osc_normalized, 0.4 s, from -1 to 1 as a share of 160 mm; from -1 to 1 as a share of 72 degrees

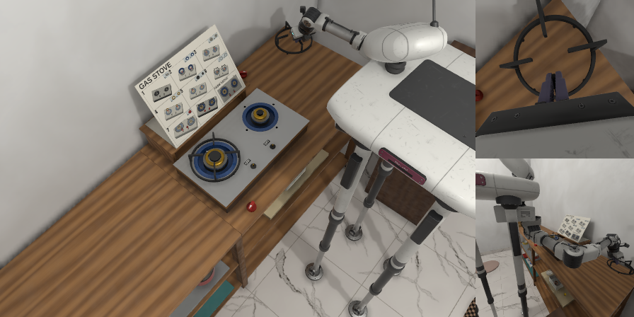R 796 -352 906, 41 -17 -90, -37 -93 0, 6. Base. Camera -152 835 2263, 42 -33 -85, -69 -72 -6

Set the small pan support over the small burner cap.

[-0.296, 0.433, 0.252, 0.000, 0.001, -0.039, 1.00, 0.000, 0.000, 0.000]
